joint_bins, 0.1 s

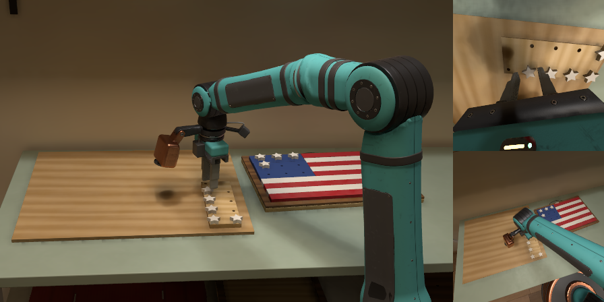R joints -46 7 107 0 66 -80, 508 459 56, 0 0 -100, -81 -58 0, 38. Camera -910 201 823, 89 14 -43, 17 -98 5

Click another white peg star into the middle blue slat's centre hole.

128 128 130 128 126 128 88
